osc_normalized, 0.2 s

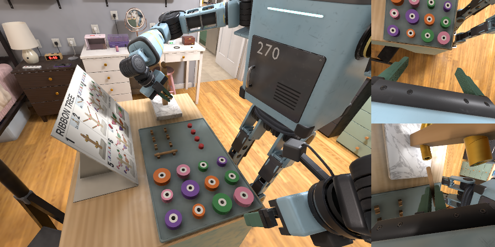R 369 -267 127, -65 2 -76, -75 -21 63, 9. L 395 316 191, -9 -36 -93, -97 26 0, 110. Base. Camera 637 368 530, -39 -68 -62, -88 47 4

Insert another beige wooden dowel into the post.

[-0.006, -0.001, 0.003, -0.002, 0.008, 0.010, 1.00, 0.000, 0.000, 0.000, 0.000, 0.000, 0.000, -1.00, 0.000, 0.000, 0.000]
